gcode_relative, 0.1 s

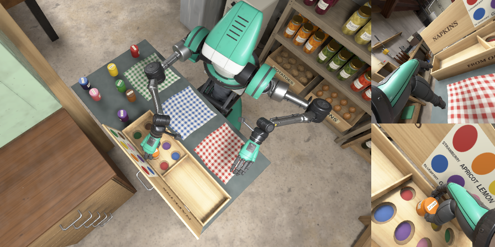R 710 -33 84, 0 -1 -100, 100 6 0, 41, tips 16 16 125, 24 73 126, 6 72 125, -10 43 56, -22 42 51. L 522 329 155, 35 2 -94, -94 -7 -35, 96, tips 15 12 123, 21 -106 124, 4 -106 125, -13 -107 122, -28 -104 102. Base. Camera 902 237 1264, -33 -18 -93, -59 81 5

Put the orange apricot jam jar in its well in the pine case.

T1 G91 G1 X-0.1 Y-0.5 Z-1.3 A0.0 B0.0 C0.0 S26.4
